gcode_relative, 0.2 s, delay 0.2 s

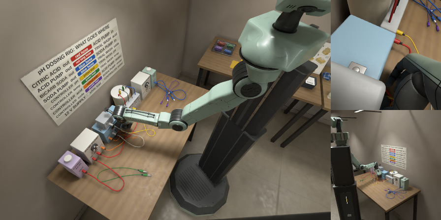R 480 -483 918, 46 -2 -89, -84 -34 -43, 12, tips 22 34 129, 23 78 130, 8 52 89, -13 49 79. Base. Camera 629 222 1976, -37 -50 -78, -82 57 3

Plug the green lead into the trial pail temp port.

G91 G1 X-24.5 Y23.0 Z13.2 A-0.8 B0.6 C6.4 S12.4
